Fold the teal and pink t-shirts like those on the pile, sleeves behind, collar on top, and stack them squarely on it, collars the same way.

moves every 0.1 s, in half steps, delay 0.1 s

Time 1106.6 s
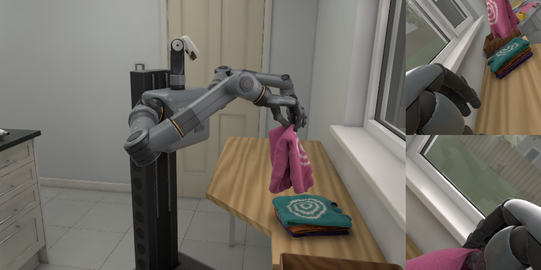C515 R570560519537592507591462517000t514544621i524556625m506558626r487549621e455572502 L611590656505594466486535593035t516479624i526427625m506427625r485427621e528538726

hold
hold
hold
hold
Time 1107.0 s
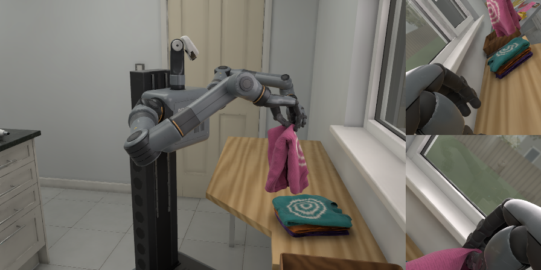C515 R570560519538592507591462517000t514544621i524556625m506558626r487549621e455572502 L611590657505594466486535593035t516479624i526427625m506427625r485427621e528538726

B500500500
hold
hold
hold
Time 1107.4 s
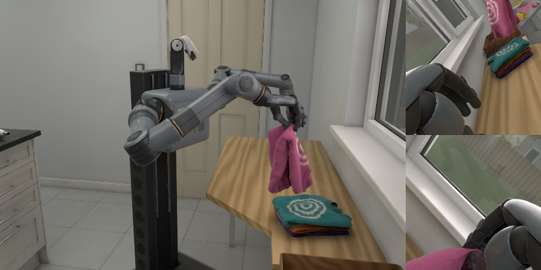C515 R570560519538592507591462517000t514544621i524556625m506558626r487549621e455572502 L611590657505594466485535593035t516479624i526427625m506427625r485427621e528538726

hold
hold
hold
hold
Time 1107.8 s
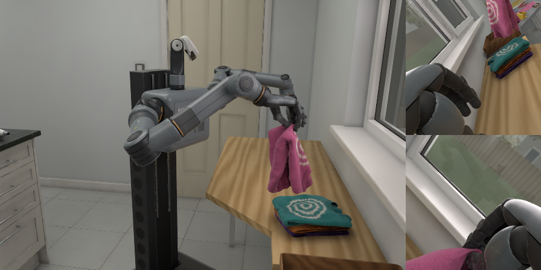C515 R570560519538592507591462517000t514544621i524556625m506558626r487549621e455572502 L611590657505594466485535593035t516479624i526427625m506427625r485427621e528538726

hold
hold
hold
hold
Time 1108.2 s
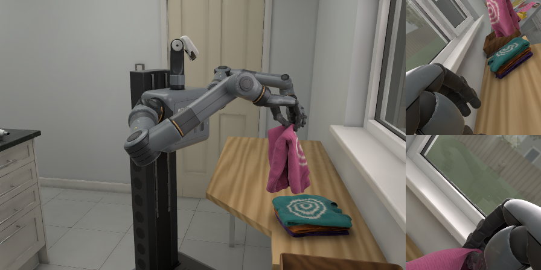C515 R570560519538592507591462517000t514544621i524556625m506558626r487549621e455572502 L611590657505594466486535593035t516479624i526427625m506427625r485427621e528538726

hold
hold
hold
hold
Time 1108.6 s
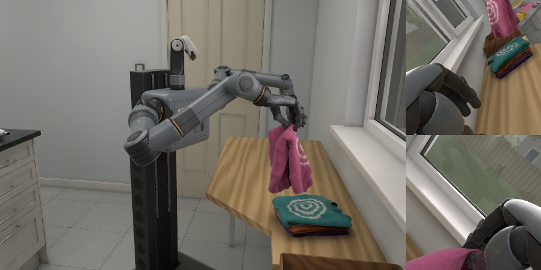C515 R570560519538592507591462517000t514544621i524556625m506558626r487549621e455572502 L611590657505594466486535593035t516479624i526427625m506427625r485427621e528538726

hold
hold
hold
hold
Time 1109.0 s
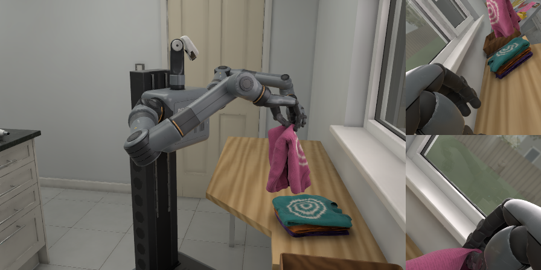C515 R570560519538592507591462517000t514544621i524556625m506558626r487549621e455572502 L611590657505594466486535593035t516479624i526427625m506427625r485427621e528538726

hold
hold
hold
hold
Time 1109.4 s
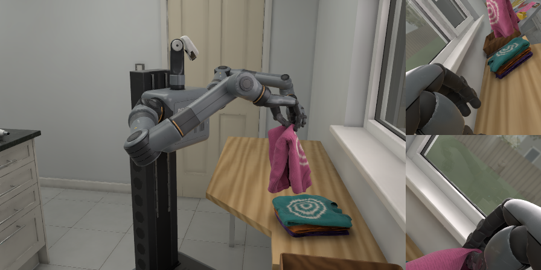C515 R570560519538592507591462517000t514544621i524556625m506558626r487549621e455572502 L611590657505594466486535593035t516479624i526427625m506427625r485427621e528538726

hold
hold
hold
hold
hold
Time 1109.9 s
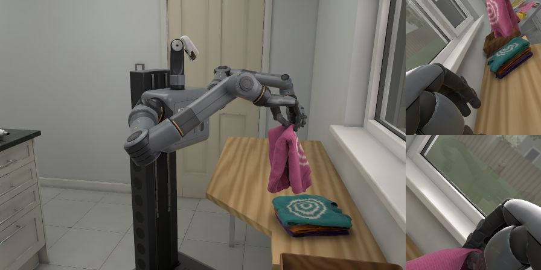C515 R570560519538592507591462517000t514544621i524556625m506558626r487549621e455572502 L611590657505594466486535593035t516479624i526427625m506427625r485427621e528538726

R506500501500500502500
R512500500
R516498499499500504500
R518498501499500504500
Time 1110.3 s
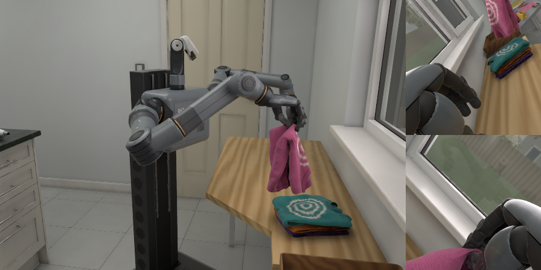C515 R572560519536593507591463517000t514544621i524556625m506558626r487549621e456572502 L611590657505594466486535593035t516479624i526427625m506427625r485427621e528538726

R523500502499498506500
R525500502499498506500
R526498500499500506500
R529500501497500507500
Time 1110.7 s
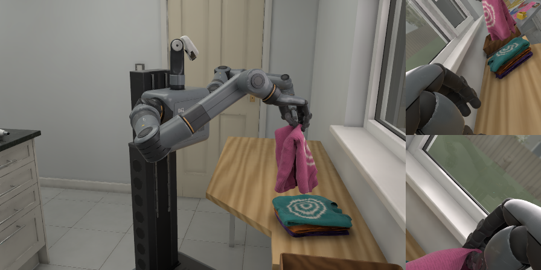C515 R577560520532595507593467518000t514544621i524556625m506558626r487549621e463569503 L611590657505594466486535593035t516479624i526427625m506427625r485427621e528538726

R531500501497500507500
R533502502499500508500
R533502502499500508500
R535500502497500509500
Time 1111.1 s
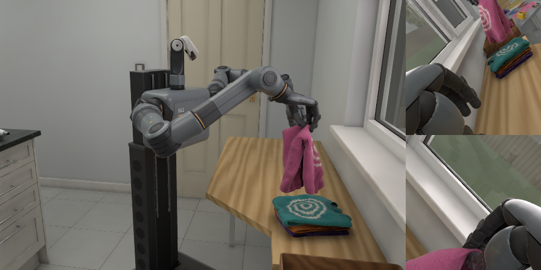C515 R584561520526596506595474519000t514544621i524556625m506558626r487549621e471566504 L611590657505594466485535593035t516479624i526427625m506427625r485427621e528538726

R535502502497500509500
R537502504497500507500
R537502504497500507500
R535502504497500509500
